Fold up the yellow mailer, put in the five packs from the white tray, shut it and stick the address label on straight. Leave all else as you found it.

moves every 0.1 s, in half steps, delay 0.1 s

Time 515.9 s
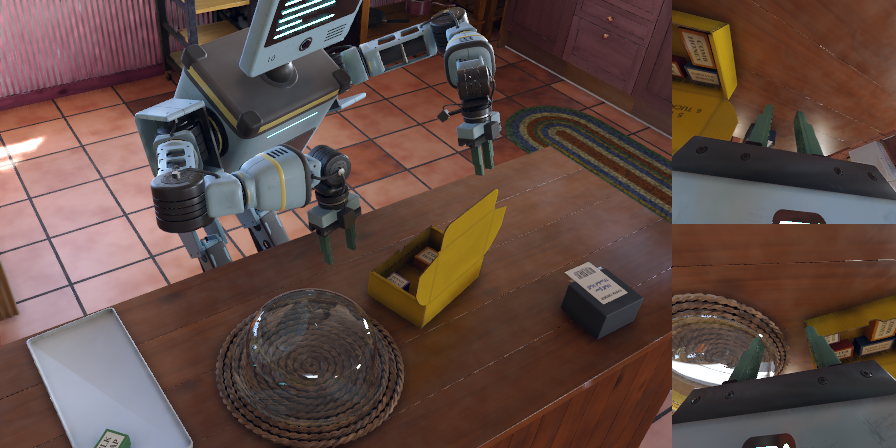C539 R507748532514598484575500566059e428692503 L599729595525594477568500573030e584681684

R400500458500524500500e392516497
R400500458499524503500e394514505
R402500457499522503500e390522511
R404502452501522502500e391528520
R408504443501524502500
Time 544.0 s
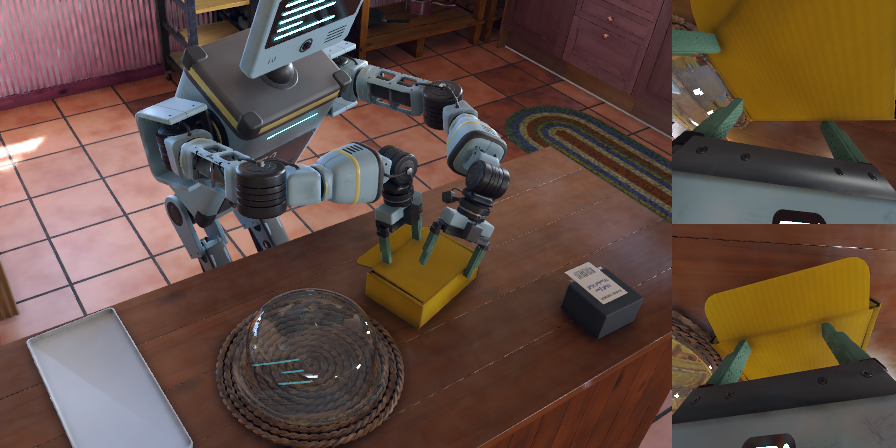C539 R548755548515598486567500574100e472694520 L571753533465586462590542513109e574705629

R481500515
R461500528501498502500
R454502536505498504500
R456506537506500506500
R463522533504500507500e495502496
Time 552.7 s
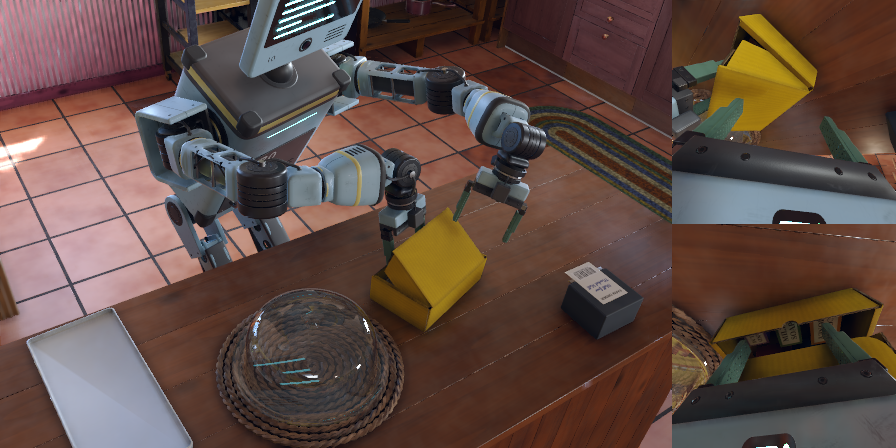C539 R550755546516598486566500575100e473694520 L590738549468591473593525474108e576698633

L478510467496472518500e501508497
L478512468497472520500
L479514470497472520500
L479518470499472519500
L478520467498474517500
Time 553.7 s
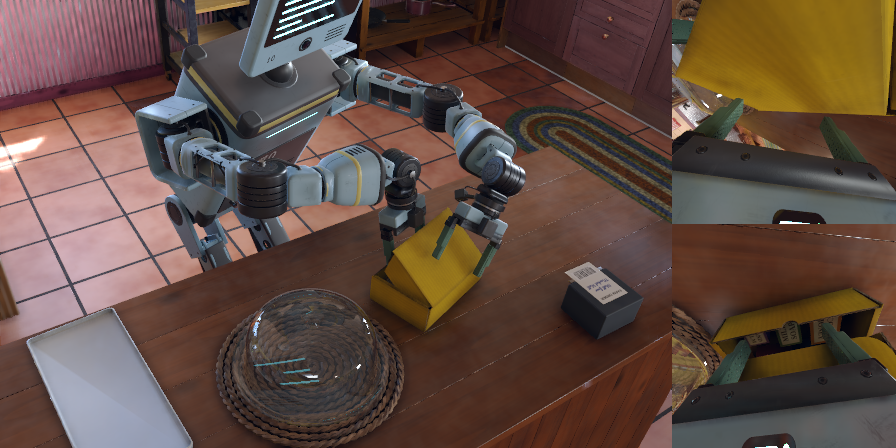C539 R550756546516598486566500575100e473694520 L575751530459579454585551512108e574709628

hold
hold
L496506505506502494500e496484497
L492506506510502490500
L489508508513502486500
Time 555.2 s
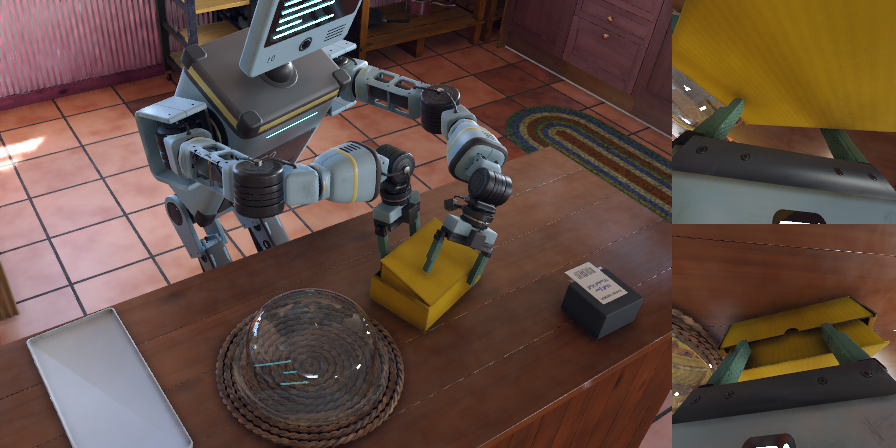C539 R547754549516598486566500575100e471693519 L574757531466585460589543515108e573707627

R524474478e507488510 L497530504
R531510474 L497534504
R524544481 L497534504
R512550489 L497534504
R509556491
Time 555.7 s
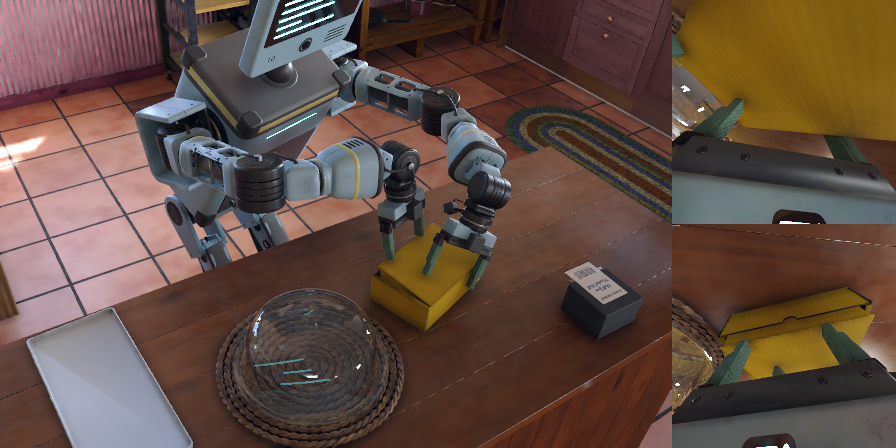C539 R549751546516598486566500575100e472692520 L574759531466585459589543515108e573709627

R507558492504498500500
hold
hold
R506542494 L497526504
R506526494 L499518503
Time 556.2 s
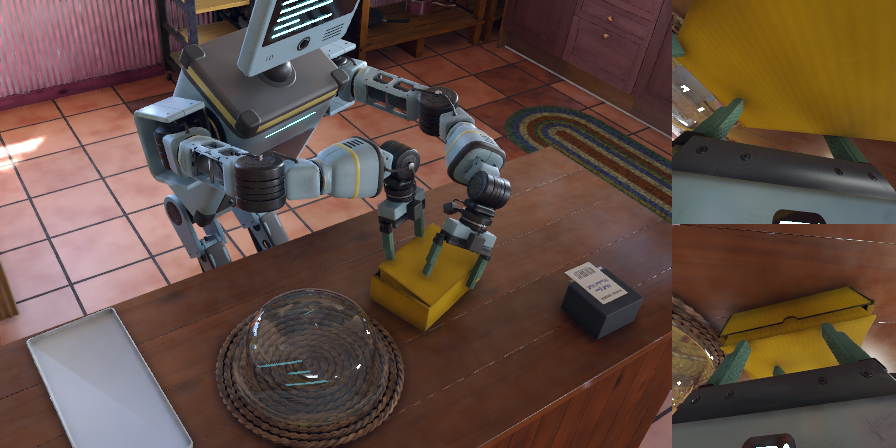C539 R549751546516597484566501575100e473692521 L574759531466584458589543515108e573709626

R504512495 L499510503
R503500496 L501504502
R503496496
hold
R501500502
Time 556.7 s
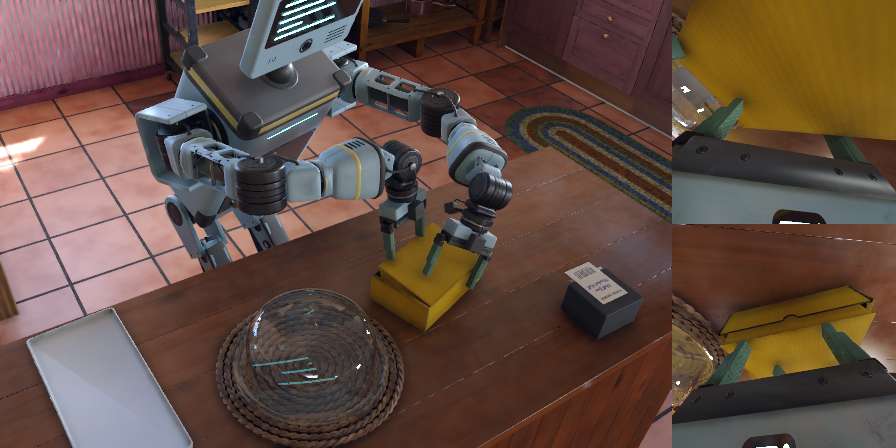C539 R550750546515598486566500575100e472692520 L574759531465585460589543515108e573709626

hold
hold
hold
R483500518e492488498
R468504533e489484497
R477522524
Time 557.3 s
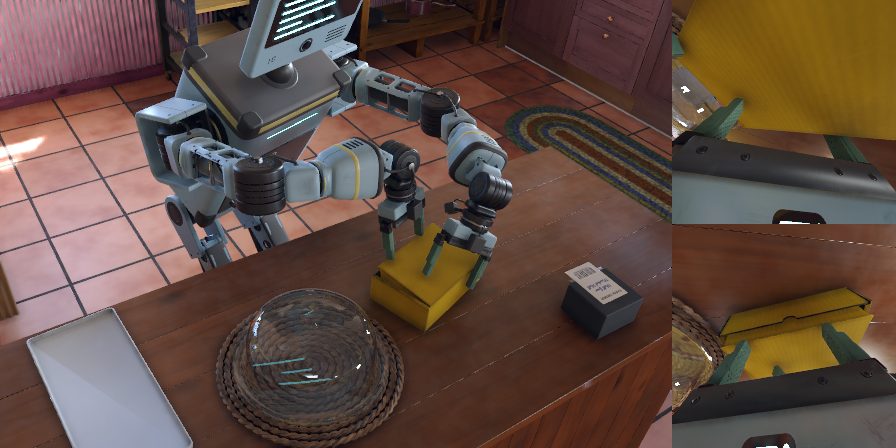C539 R548750548516598487565500576100e471691520 L574759531465585461589543515108e573709626

R495538507
R511530494
R516514487
R517504484
R518502483
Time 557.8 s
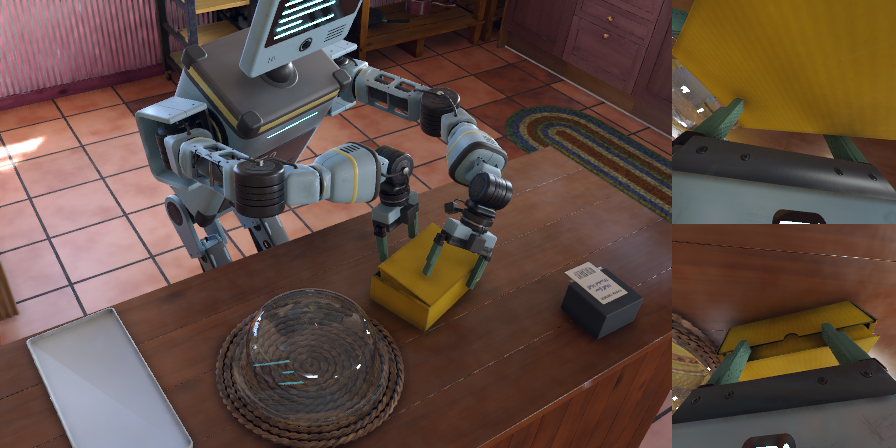C539 R547756550516598487565500576100e472694520 L574759531465585460589543515108e573709626

R517502484 L498504501
L498498501
R504498495 L503472505503504496500
R497498499 L511442508501510493500
L515438515499518489500
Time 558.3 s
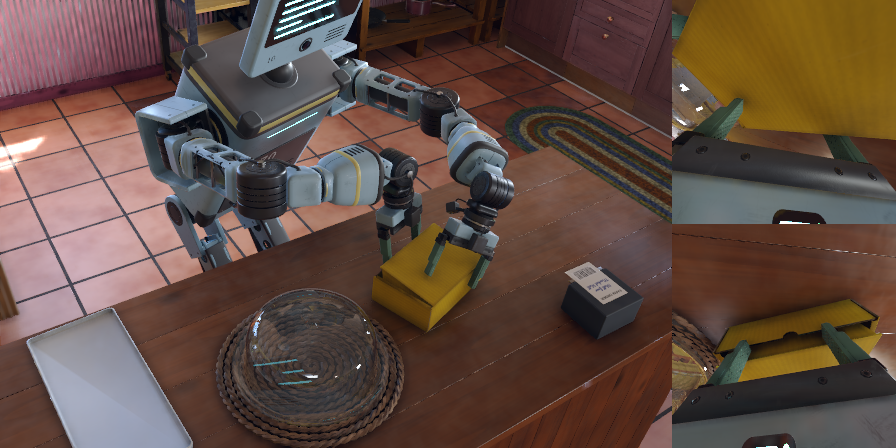C539 R549757549515598488565499576100e472694520 L575758531466585461589543515108e572708626

R499500498 L513454525498526488470e502470508
L517472532497530486500e509474516
L518482533496530484500
L517488536496530484500
L515488537494532485500
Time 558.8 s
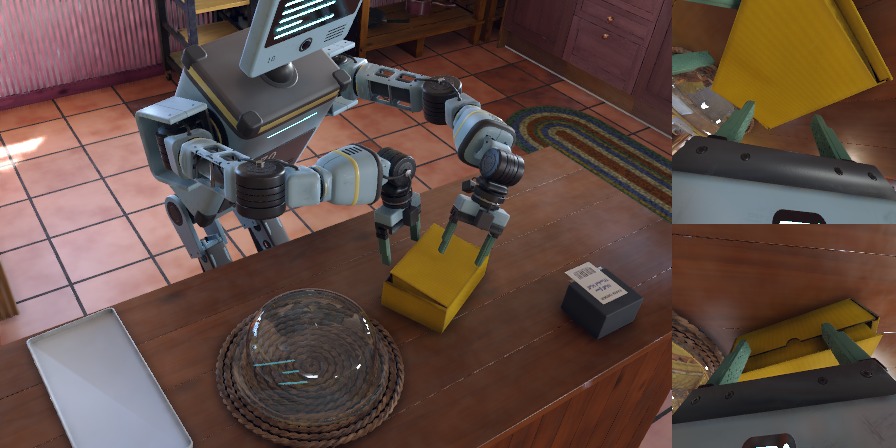C539 R548757549516598487565500576100e472694520 L579747537468588465595531492078e574701629

L518490538495532487500
R500500500 L518492538495530487500
L516498539494530485500
L515502537494530485500
L515506537496530484500e514492531
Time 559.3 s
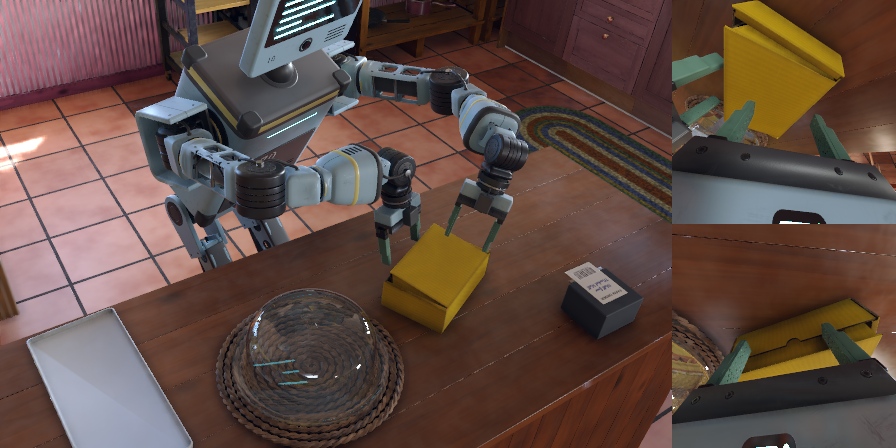C539 R548756549516598487565500576100e472694520 L584745548471591470591517462078e579699638

L513512536497530486500
L513518536495530487500
L513528532495528487500
L509542525497520490500
L504556516
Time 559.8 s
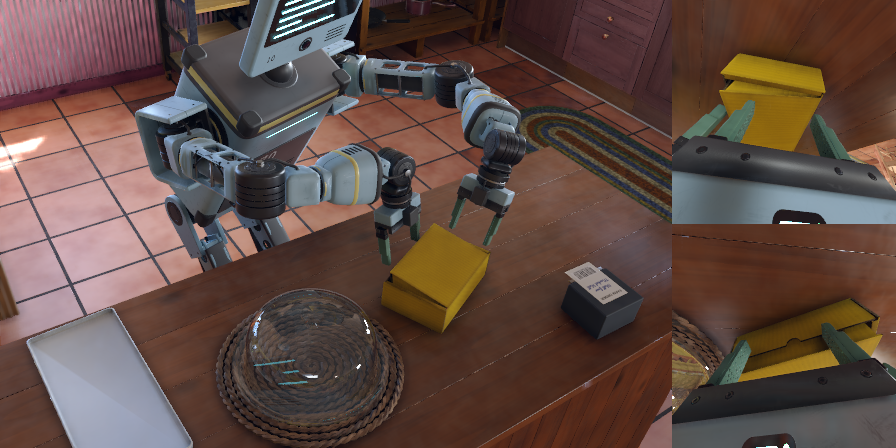C539 R548756549516598487565500576100e472694520 L588750558476593473577501436078e584701648

L502552508500502500500
L501548506e503516505
L503550505
L503550505
hold
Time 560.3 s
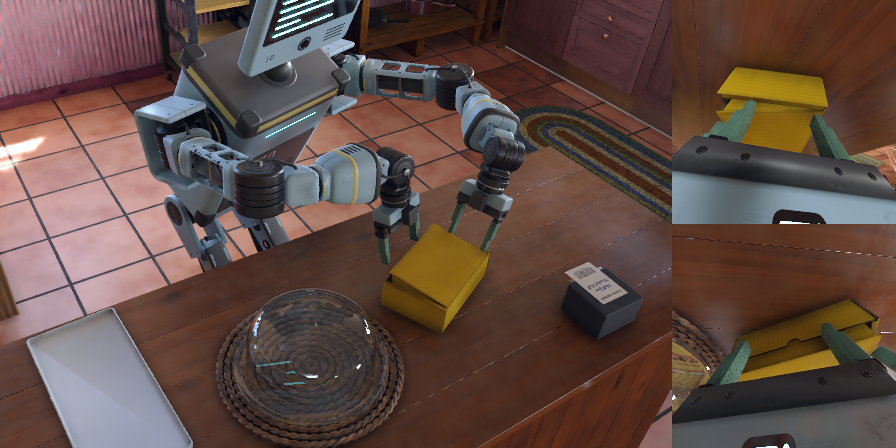C539 R548756549516598486565500576100e472694520 L588754559473592472576502435077e585703649

hold
hold
hold
R505500497
R508500498
hold
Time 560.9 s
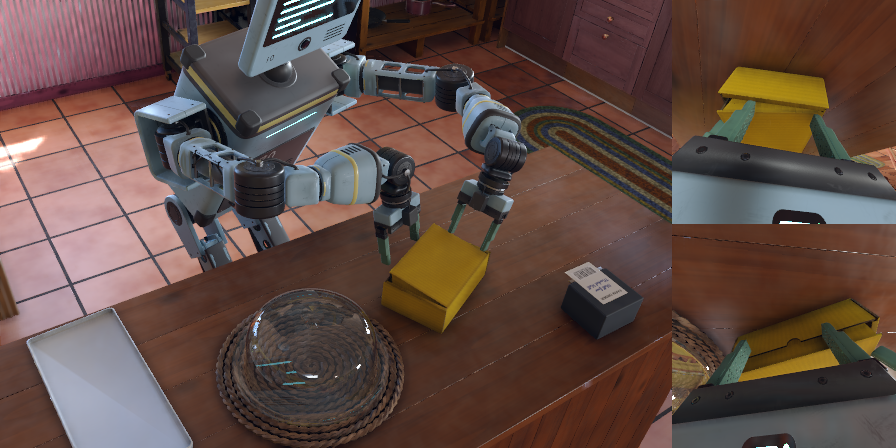C539 R548756549516598486565500576100e472694520 L587754559472592472576503435077e585704649

hold
R504502498
hold
L505538504
L505518504
R504500498500498500500 L505502504
R505500497500494500500 L506492506
R505500497500490500500 L507488510500498491500
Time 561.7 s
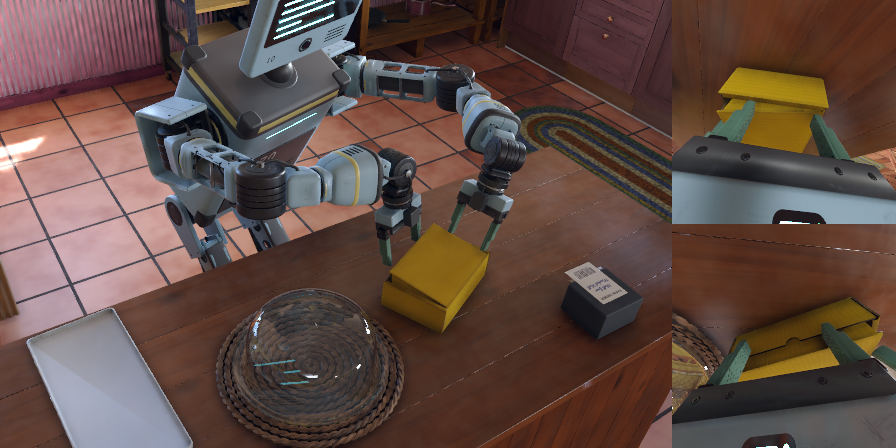C539 R549757548516598487565500576100e472694520 L588753559473593473576503435078e584703649

R504500495500488500500 L508492511499490494500
R504500495500488500500 L508506511499484498500
R506500494500488500500 L506516506500482500500
R506500494500492500500 L501516502500486500500e502496508
R503502496500496500500
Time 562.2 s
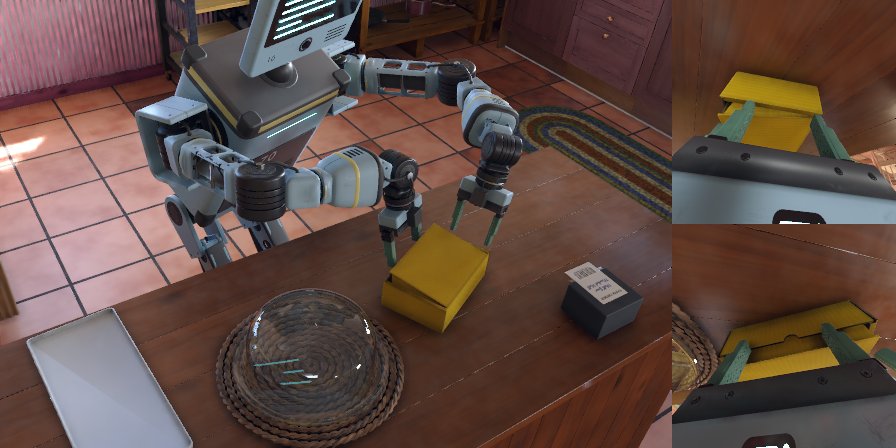C539 R550756547517598488556500583100e472695519 L589753562479593471582500443078e586702653

L500502500
hold
hold
hold
L500512500
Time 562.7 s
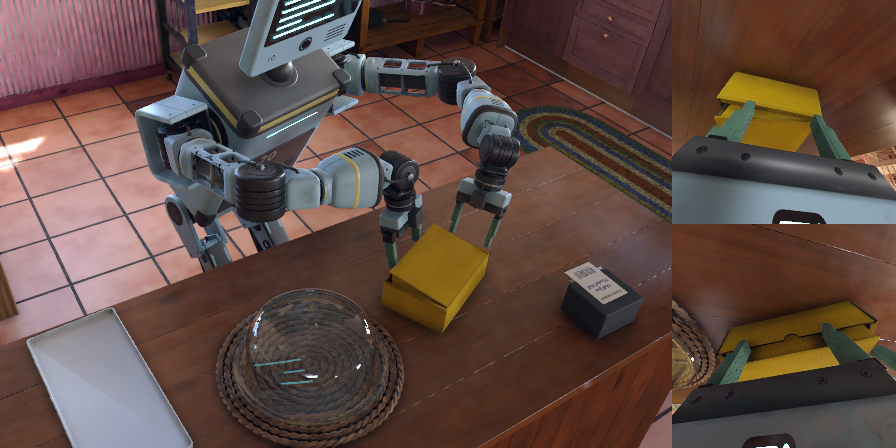C539 R550756547517598489555500583100e472696519 L589755562480593470584500445078e586701653

L500524500
L502528499
L502526499
R511502494
R518502488 L503528501
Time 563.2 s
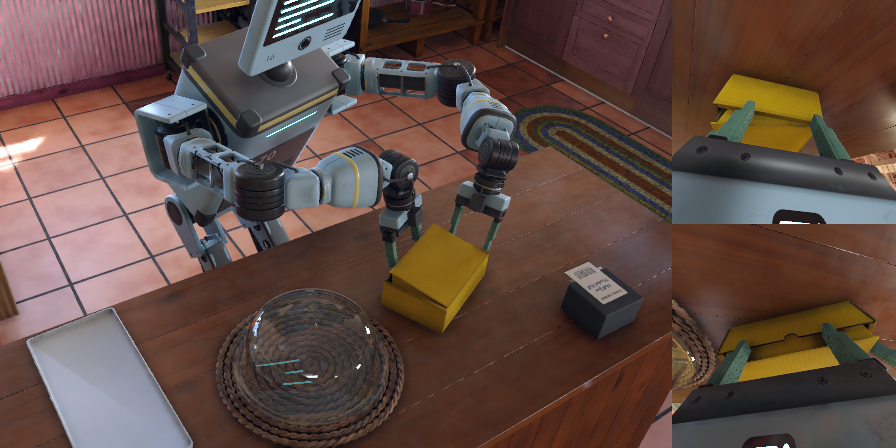C539 R550756547518598489555500584100e472695519 L589757562480593469584500445078e586703654

R518486488499500498500
R513470491498498496500
R511464492496498493500e495474503
R513462491494500494500
R517462489494500492500
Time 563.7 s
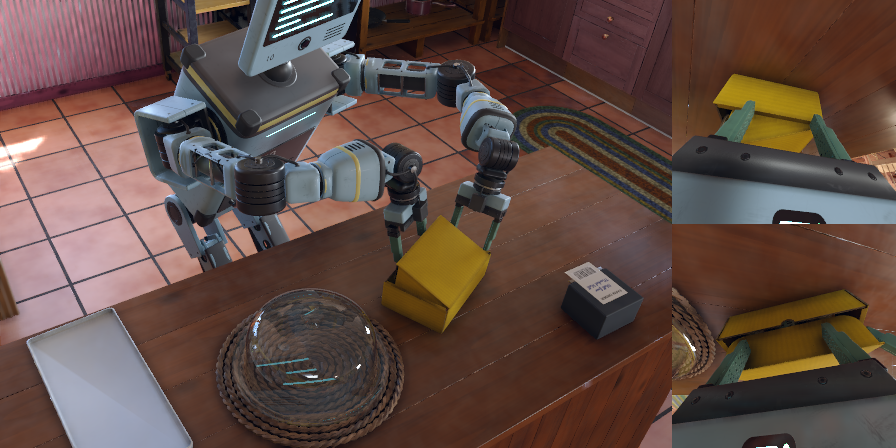C539 R553749545520597487555500583100e472692521 L589757562479593469584500445078e586703654

R518464488494498489500
R519468485493498488500
R521468484491498487500
R524468485491498487500
R525470484491498487500
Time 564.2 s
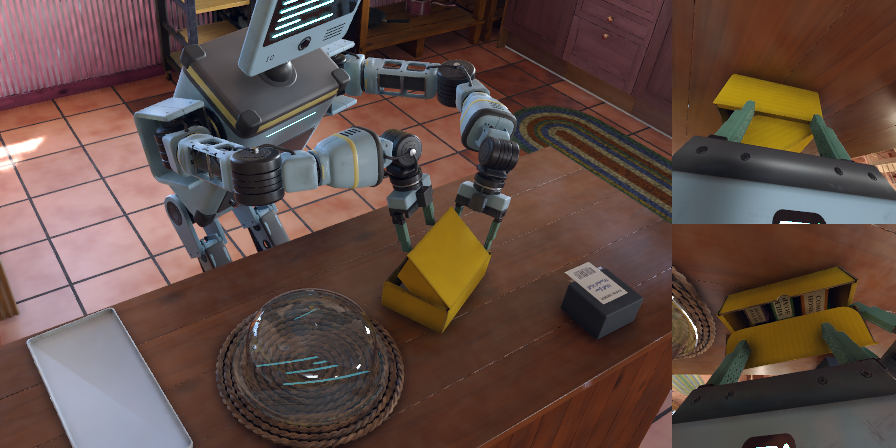C539 R557740543529594480555500583100e471688521 L589757562479593469584500445078e586703654

R526474481492500486500
R527478483492500486500
R518488488
R510500493
hold
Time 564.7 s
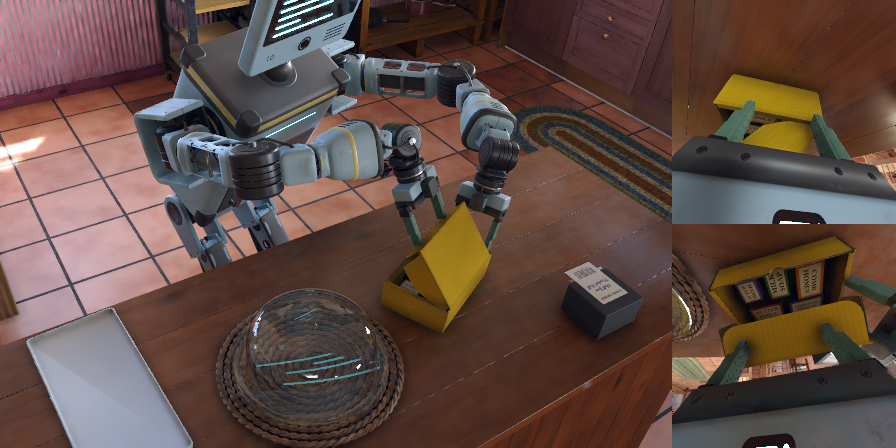C539 R561733540538589475556500583100e470685522 L589757562479593469584500445078e586703654

hold
R504502495499498498500
R501498497497498495460
R479498511494498489460e473484487
R459504529491498484460e465478485
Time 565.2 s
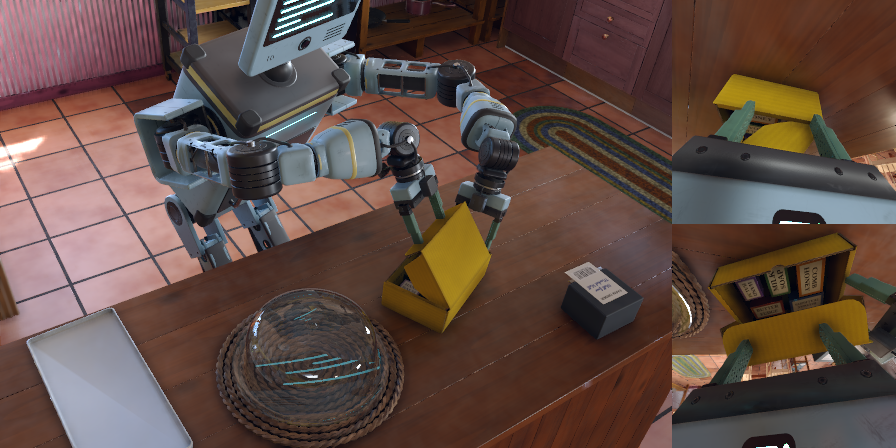C539 R560733540540587473555500583086e470685521 L589757562479593469584500445078e586703654

R453520535491498482474
R459538529491500482500
R475556516490500485500
R491566505492500489500
R510568493496500493500e514532497
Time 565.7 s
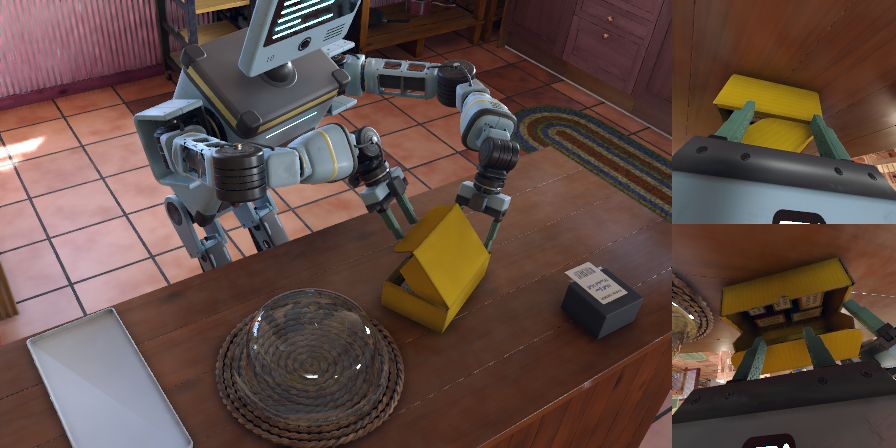C539 R550742547554577465554500584053e463684517 L589757562479593469584500445078e586703654

R522560486
R518538488
hold
hold
hold
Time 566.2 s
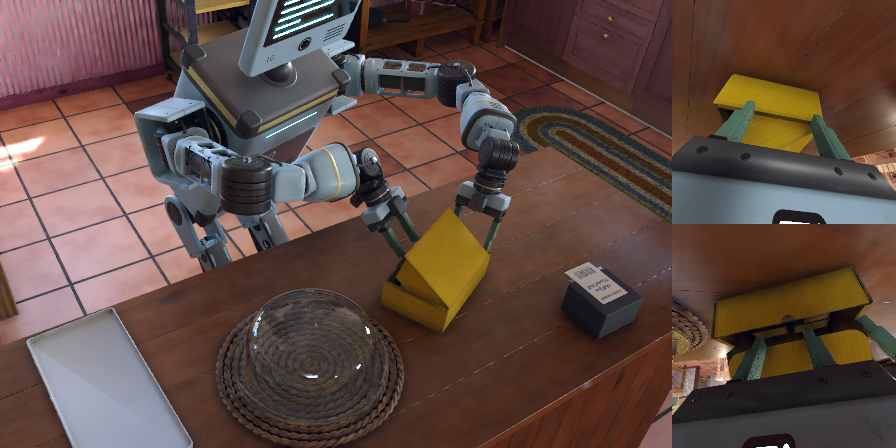C539 R552751546555575464555500584053e466690516 L589757562479593469584500445078e586703654

L501500506497496504460
L499476514491492509460
L493462522481488515460e513498563
L487466527474488519460e514504577
L483480532471486522460
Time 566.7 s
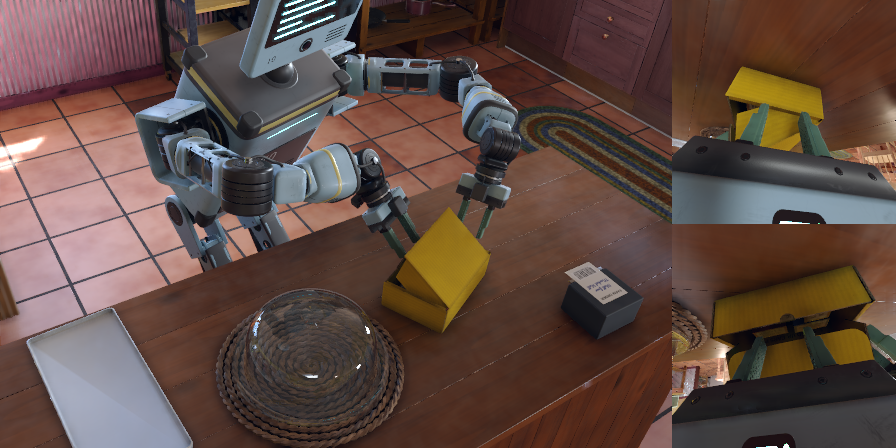C539 R553751545555575464555500584053e466690516 L588752566474587458587502451035e588704662

L480486531471486522472
L480492531472486524500
L478488530472486524500
L473492526471486522500
L467496520471486522500
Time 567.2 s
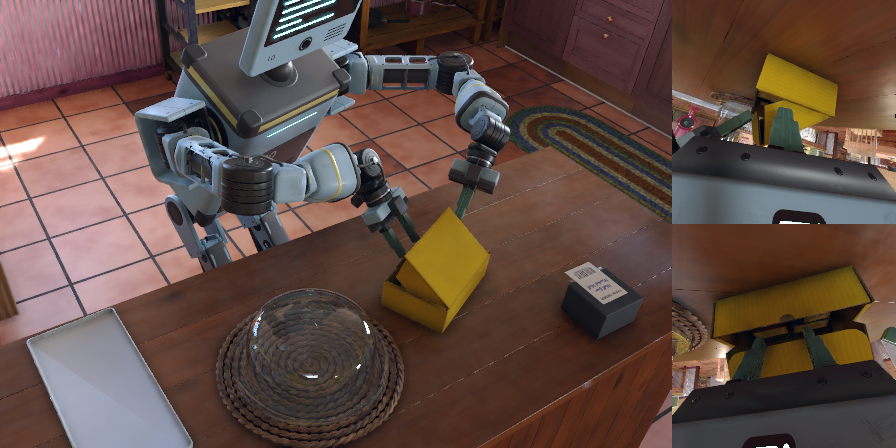C539 R553751545555575464555500584053e466690516 L583748574466565433592508461000e590711685

L463502511471486522500
L462506505471488522500e490530544
L457508500473488521500
L459510499476488519500
L475504500486492512500
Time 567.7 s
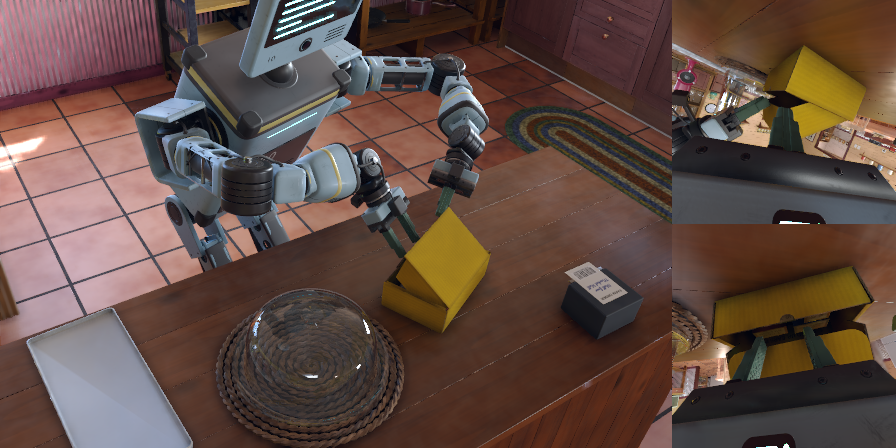C539 R552751545555575464555500584053e466690516 L572749576465538414594518470000e587720699

hold
L499500498498500501500
hold
hold
L496506484
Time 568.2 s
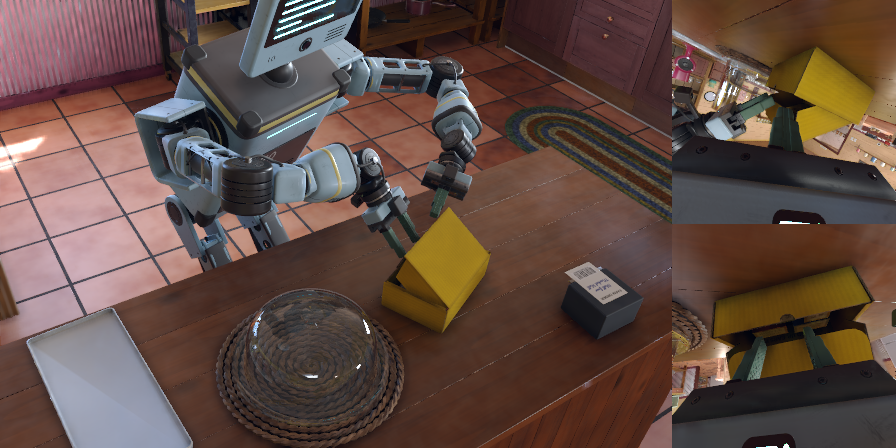C539 R552751545555575464555500584053e466690516 L570749576466532412594520471000e586723701

L491512471
L488514465
L486514466
L487514468
L490510469
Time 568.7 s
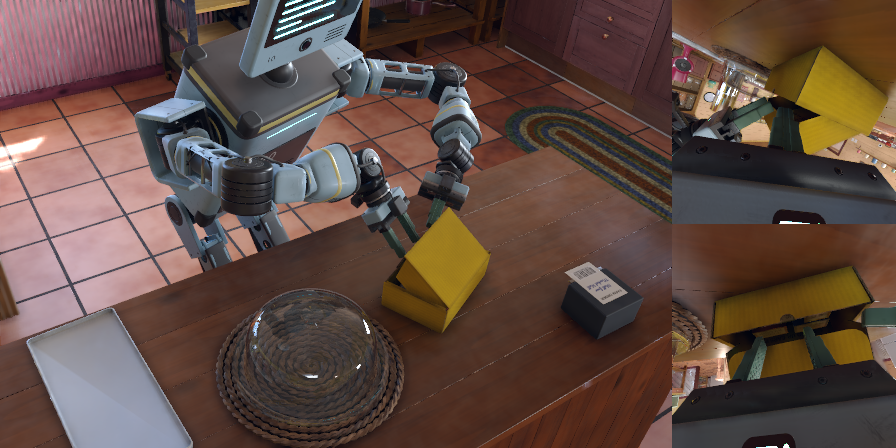C539 R552751545555575464555500584053e466690516 L567752569466533412594520471000e588724693

L496490480
L504470491
L509460495
L512460493e504472498
L512460493
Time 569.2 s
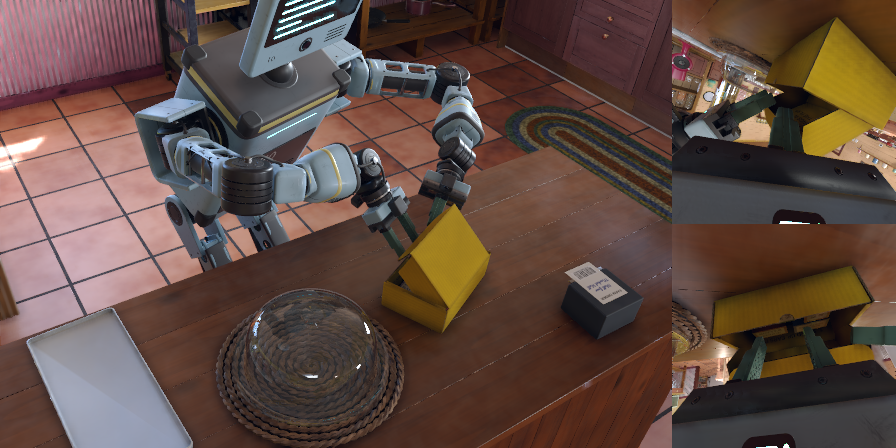C539 R553752545555575464554500584053e466690516 L567746565466533412594520471000e589722689

L510464493
L504478495
L502492499
hold
hold
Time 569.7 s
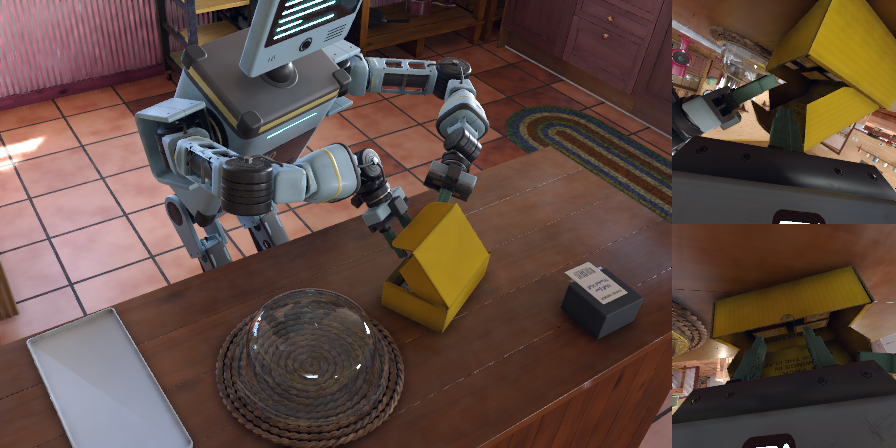C539 R553752545555575464554500584053e466691516 L569740563466533412594520471000e589717688

L507490496
R502502499 L513480491
R512516493 L513476491
R523530488 L511480492
R528536485 L508488494
